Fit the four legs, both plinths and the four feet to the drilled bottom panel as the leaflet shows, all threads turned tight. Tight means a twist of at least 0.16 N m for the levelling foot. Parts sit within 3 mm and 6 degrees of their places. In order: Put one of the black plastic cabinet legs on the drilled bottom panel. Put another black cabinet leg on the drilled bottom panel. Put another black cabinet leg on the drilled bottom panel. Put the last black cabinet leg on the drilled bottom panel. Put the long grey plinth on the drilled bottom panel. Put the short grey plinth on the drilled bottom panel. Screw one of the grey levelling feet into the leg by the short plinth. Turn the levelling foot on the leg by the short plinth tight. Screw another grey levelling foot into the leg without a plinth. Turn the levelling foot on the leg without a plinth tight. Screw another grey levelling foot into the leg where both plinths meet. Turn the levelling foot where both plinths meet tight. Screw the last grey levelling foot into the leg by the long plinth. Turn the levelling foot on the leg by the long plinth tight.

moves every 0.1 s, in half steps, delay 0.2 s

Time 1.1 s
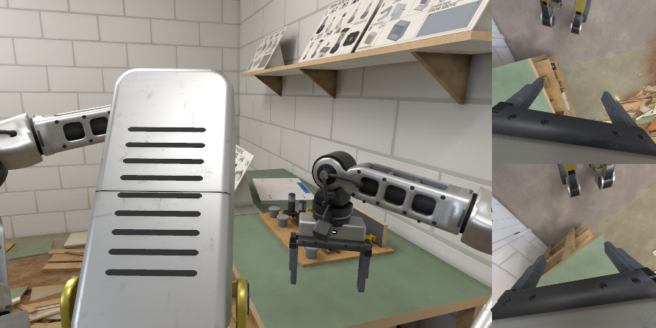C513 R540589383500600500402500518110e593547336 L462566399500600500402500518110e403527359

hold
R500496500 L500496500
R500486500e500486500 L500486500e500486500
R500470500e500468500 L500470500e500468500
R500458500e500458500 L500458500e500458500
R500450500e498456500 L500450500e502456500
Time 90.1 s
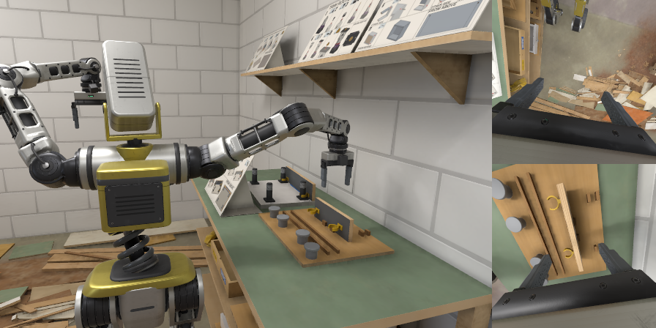C513 R587589542500600500596500528090e539522489 L360536548500600500404500471110e327497486

hold
hold
R500500500
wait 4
R501502503
hold
hold
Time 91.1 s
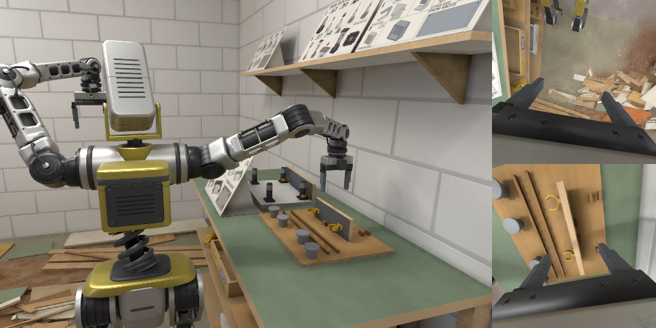C513 R587592542500600500596500528090e540523489 L360536548500600500404500471110e327497486

hold
R499526502500500500460
R499554502498500499460
R498578504498500499468
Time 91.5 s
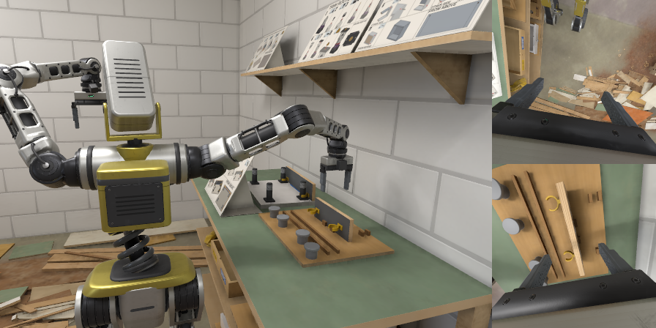C513 R587593543500600500596500528090e540523489 L360536548500600500404500471110e327497486

R498588504
R498586504
R499576502
R500556500
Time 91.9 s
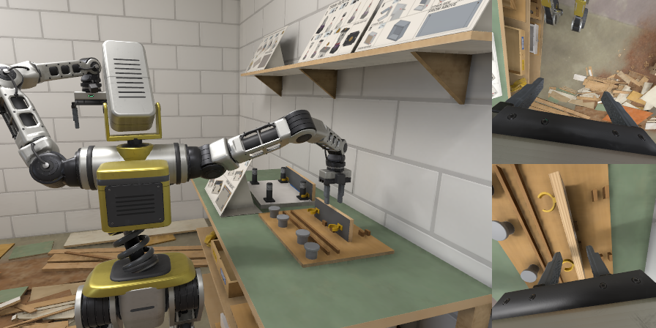C513 R586608543500600499596500528047e542528492 L360536548500600500404500471110e327497486

R500536500
R500518500
hold
hold
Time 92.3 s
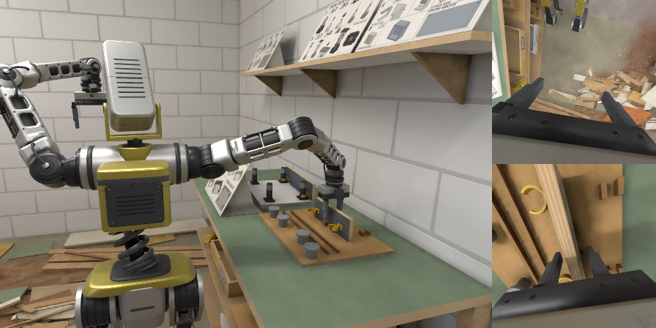C513 R586621543500600500596500528047e544533495 L361536548500600500404500471110e327497486

R500498500500500500460
R500500500500500500460
R501500498500500500462
hold
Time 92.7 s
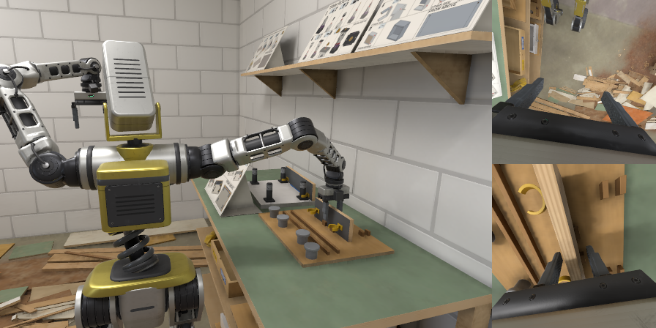C513 R586622543500600500596500528038e544533495 L360536548500600500404500471110e327497486

R500500500
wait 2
R500470500
R500438500
R501410498
